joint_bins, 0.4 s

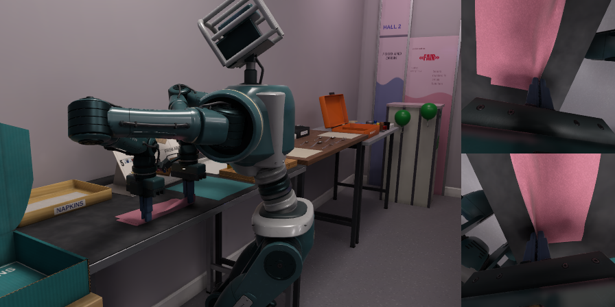R joints 99 14 -112 133 -97 69 48, 235 -31 866, -1 0 -100, 94 -34 0, 2. L joints 99 44 -116 134 -99 71 159, 301 149 862, 0 0 -100, -93 36 0, 2. Torso joints 366. Base. Camera -184 1163 1263, 22 -96 -19, -97 -23 0

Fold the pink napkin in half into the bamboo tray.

125 125 126 128 124 127 132 0 126 129 126 130 123 127 130 9 128 128 128 128
